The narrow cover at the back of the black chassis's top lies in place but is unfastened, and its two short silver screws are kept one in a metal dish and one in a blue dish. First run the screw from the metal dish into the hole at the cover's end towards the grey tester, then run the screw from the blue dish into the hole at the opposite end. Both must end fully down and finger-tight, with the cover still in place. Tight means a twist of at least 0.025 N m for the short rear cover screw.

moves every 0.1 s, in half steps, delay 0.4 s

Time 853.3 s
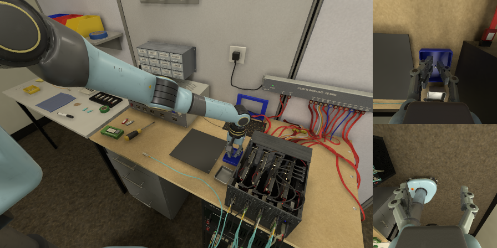C541 R475615160499600500448500414104e411583199 L547664387500600500585500447010e480568370

hold
hold
hold
L497498501500500500503
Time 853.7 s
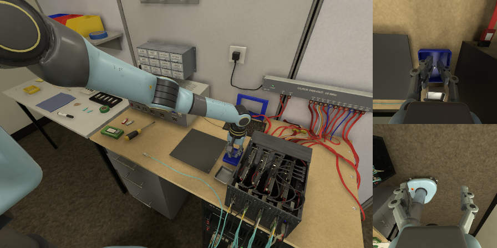C541 R475615160499600500448500414104e411583199 L547664387500600500585500447010e480568370

L497498501500500500503
L500500500500500500503
L501500498500500500503
L500500500500500500503
L497498501500500500495
L500498500
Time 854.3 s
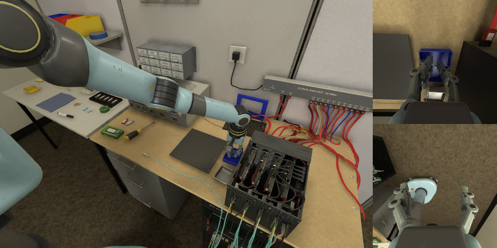C541 R474615160499600500448500414104e411583199 L547664387500600500585500447010e480568370

hold
hold
hold
hold
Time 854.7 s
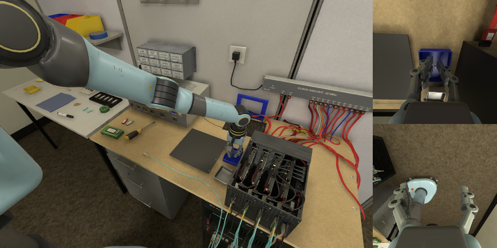C541 R475615160499600500448500414104e411583199 L547664387500600500585500447006e480568370

hold
hold
hold
hold
hold
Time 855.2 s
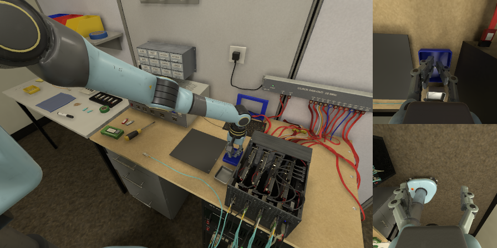C541 R475615160499600500448500414104e411583199 L547664387500600500585500447006e480568370

hold
L500500500
hold
hold
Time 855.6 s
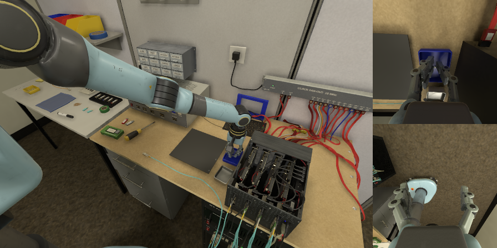C541 R475615160499600500448500414104e411583199 L547664387500600500585500447006e480568370

hold
hold
hold
L500500500
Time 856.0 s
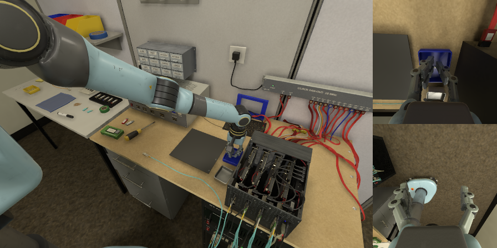C541 R475615160499600500448500414104e411583199 L547664387500600500585500447006e480568370

hold
hold
hold
L501498498
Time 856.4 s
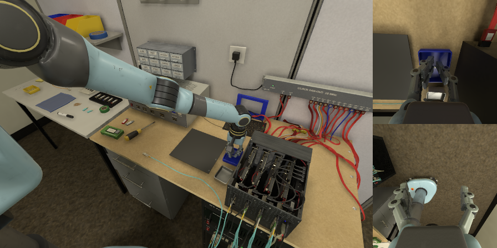C541 R475615160499600500448500414104e411583199 L547664387500600500585500447006e480568370

hold
hold
hold
hold
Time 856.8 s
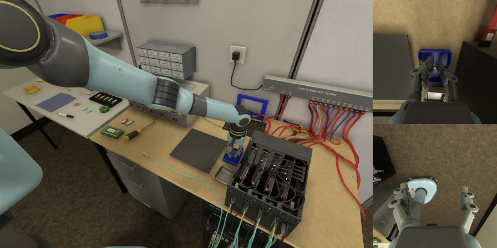C541 R475615160499600500448500414104e411583199 L547665387500600500585500447006e481568369

L500498500
L500496500
L500494500
L497494501
L500492500
L500494500
hold
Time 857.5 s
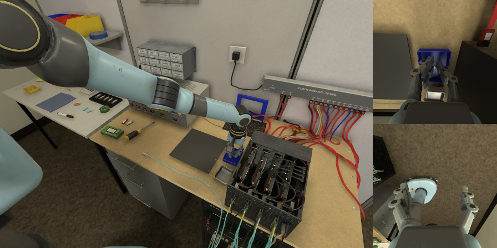C541 R475615160499600500448500414104e411583199 L548664387500600500585500447006e480568369

hold
hold
L500490500
L500478500
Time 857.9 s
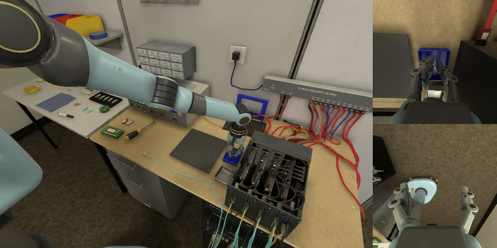C541 R475615160499600500448500414104e411583199 L548663387500600500585500447006e480568371

L500466500
L500456500
L498444499
L498434499
L499430497
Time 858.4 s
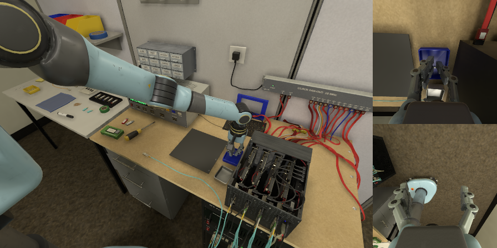C541 R475615160499600500448500414104e411583199 L548662387500600500585500447006e478567373

L499430497
L500432496
L502434494
L508434492
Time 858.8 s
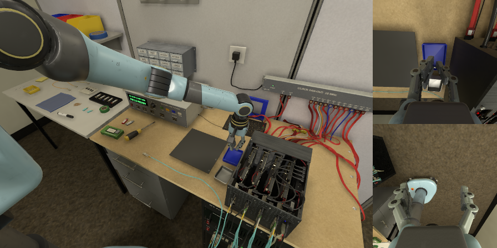C541 R475615160499600500448500414104e411583199 L548649387500600501585500447006e474562382

L514438488498498499500
L529450478498488499500
L541466470500480500500
L548484464500472500500
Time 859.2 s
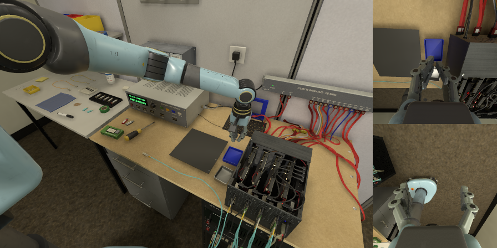C541 R475615160499600500448500414104e411583199 L548635386500600501585500447006e473552391

L547494466499468497500
L542498468500466496500
L537500470500468496500
L537500470500468496500
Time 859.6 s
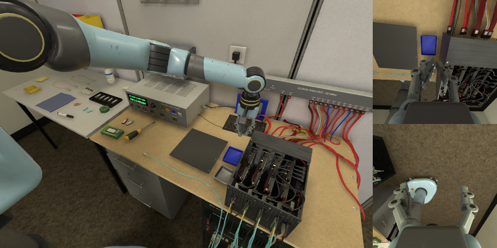C541 R474614160500600500448500414104e411583199 L554624382500600500589500453006e477549390

L540500472501466494500
L540500472501466494500
L539500471499466493500
L537500470498468495500
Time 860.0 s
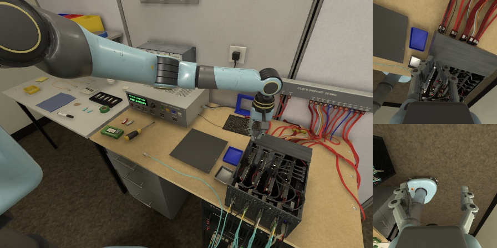C541 R475615160499600500448499414104e411583199 L563624375502600500597498476006e483556379

L533500473500472496500
L526500481502478496500
L518500488502484496500
L509498493
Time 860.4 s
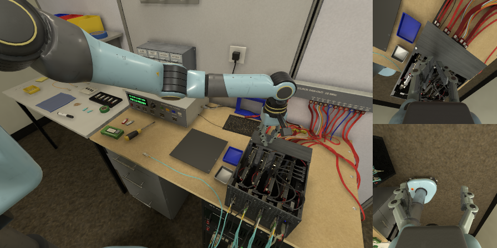C541 R475615160499600500448499414104e411583199 L572624368506600501600494501006e489559370

hold
hold
hold
hold
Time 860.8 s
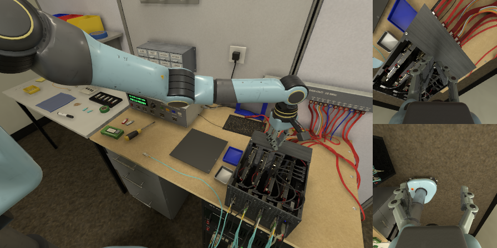C541 R475615160499600500448500414104e411583199 L577624364508600502598492518006e494559362

R500502500 L499498502
R500508500e500508500 Le500506504
R498512499e500516500 Le499512506
R497516501e500520500 Le499514508
R500518500e500520500 Le499516508
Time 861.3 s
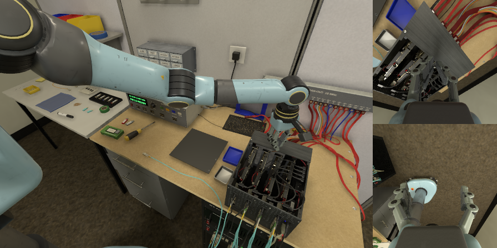C541 R475615160499600500448500414104e411583199 L578624364508600502598491519006e494559362

R500524500e500524500 Le500518511
R500528500e500530500 L500498500e500520511
R499530502e500532500 Le502522512
R499532502e500536500 Le501524513
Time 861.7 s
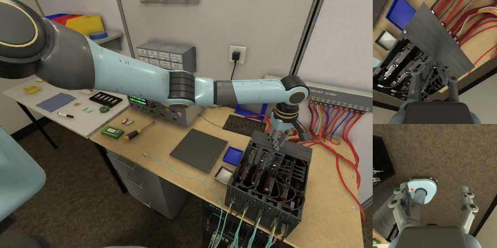C541 R474618160499600500448500414104e411586199 L578624364509600502598491519006e494561363

R498534499e500538500 L498498499e501526513
R498538499e501540498 Le501526513
R501540498e500542500 Le503526512
R500544500e500544500 Le503528512
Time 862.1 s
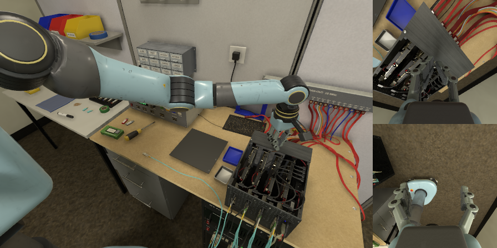C541 R475623160499600500448500414104e411592199 L578624364509600502598491519006e494566365

R500544500e500544500 Le503526512
R500546500e499544502 Le504526510
R500550500e499544502 Le504526510
R497554501502500501500e497546501 Le505526509
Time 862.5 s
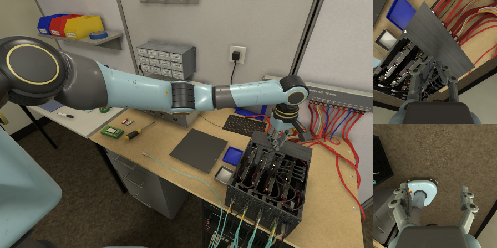C541 R475633160499600500448500414104e411600199 L578624364509600502598491519006e494572368

R495554502501500503500e497546501 Le505526509
R495550502e499546502 Le505526509
R497550503501500503500e500546500 Le508524508
R497550501e500544500 Le506526507
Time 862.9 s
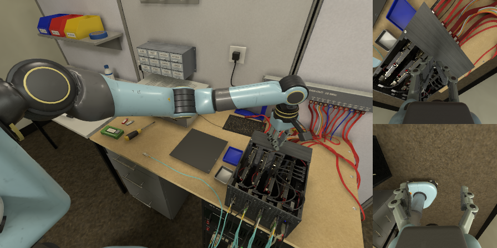C541 R475644160499600500448500414104e411610199 L578624364509600502598491519006e495578370

R497550501e500544500 Le508526508
R497548501502500501500e500546500 L497500501e506526507
R497546503e501546498 Le508526506
R497540501501500503500e503544499 Le509526504
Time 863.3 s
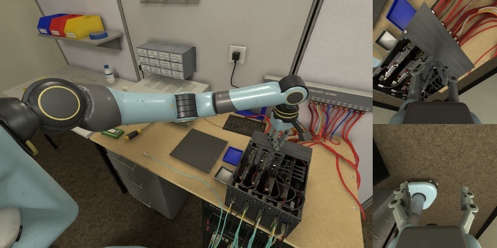C541 R474655161497600501448499414104e410620199 L578624364509600502598491519006e496583372

R497536501e503540499 Le508524501
R497532501e500534500 L500500500e506520501
R497530501502500501500e500528500 Le506516502
R497526501e500522500
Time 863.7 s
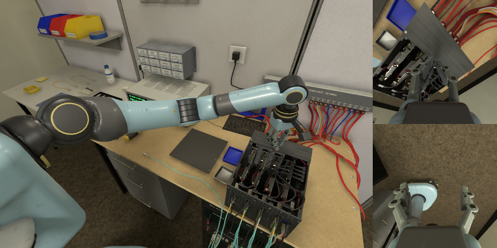C541 R473665161497600502448500414104e410629199 L578624364509600502598491519006e497589374

R497520501e500516500 L500502500
R497514501e499512502
R497510501e500508500
L498500499
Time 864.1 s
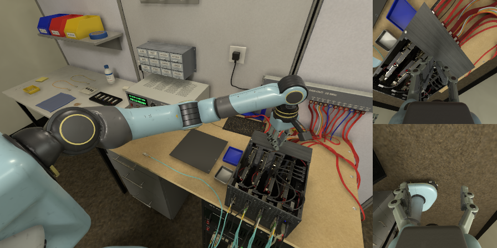C541 R473672161495600503448500414104e411637199 L578624364509600502598491519006e499593374

hold
R500500500499500502500
hold
hold
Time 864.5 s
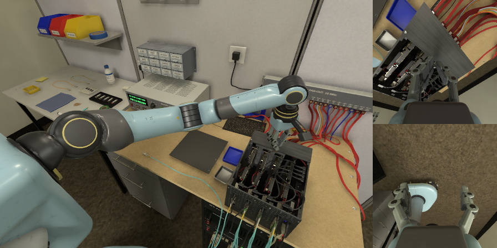C541 R473675162495600503448500414104e410640199 L578624364508600502598491519006e500595374

hold
hold
hold
hold
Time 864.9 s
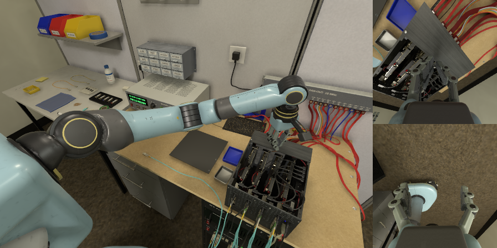C541 R473675162494600502448499414104e411640199 L578624364508600502598491519006e499595374

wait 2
L522500490
L545502482498498499500
L554502475
L551502476
L549500477
L549500477
L547502477
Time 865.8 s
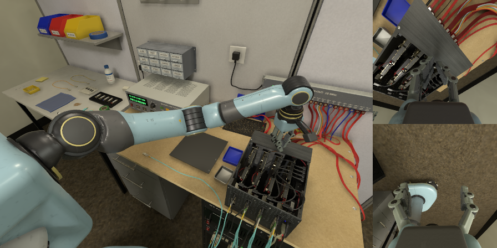C541 R473675162495600502448499414104e411640199 L582624362508600501598492519006e504596367

L542502479
L533502484
L525504487
L517504490
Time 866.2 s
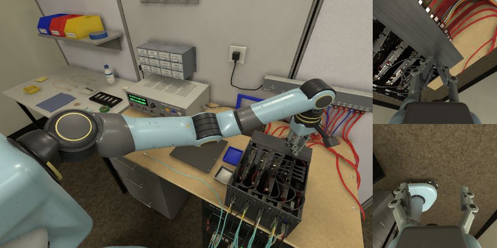C541 R473675162494600502448499414104e411640199 L593625357508600501598492520006e513591353

L512502492
L508498497
L503498499
hold
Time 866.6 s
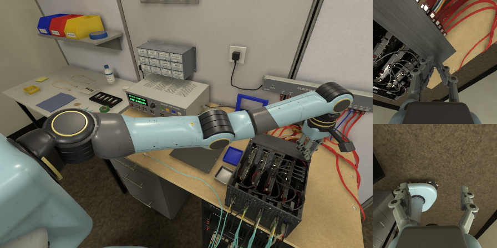C541 R473675162494600502448499414104e411640199 L600626353508600501598492520006e518582343

hold
L498504499
L497506497
L496506498
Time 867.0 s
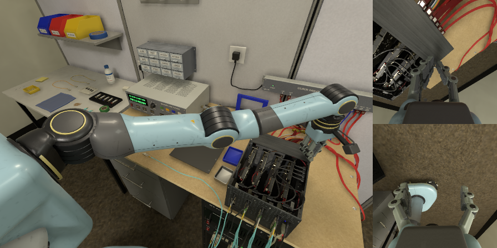C541 R473675162494600502448499414104e411640199 L602626352509600501598491520006e519579341

L498506499
hold
L498504499
hold
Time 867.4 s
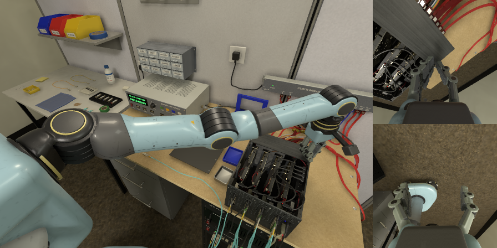C541 R473675162494600502448499414104e411640199 L602627352509600501598491520006e519580341

hold
L500498500
hold
hold
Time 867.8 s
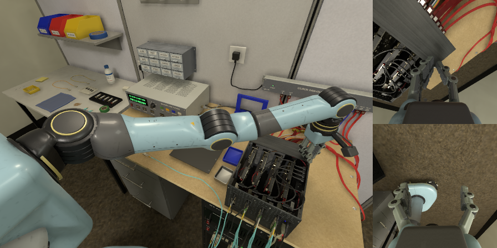C541 R473675162494600502448499414104e411640199 L602628351509600501598491520006e519581341

hold
L500500500
hold
L500502500
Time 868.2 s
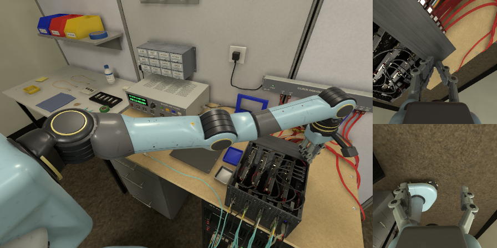C541 R473675162494600502448499414104e411640199 L602628352509600501598491520006e519581341

hold
hold
L497500501
hold
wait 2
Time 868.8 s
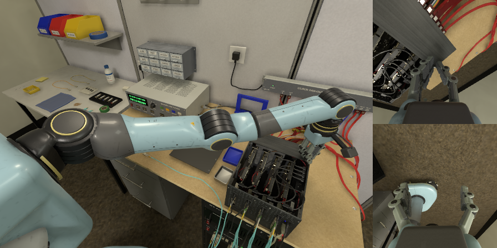C541 R473675162494600502448499414104e411640199 L602629351509600501598491520006e519581341

hold
L500500500
hold
hold
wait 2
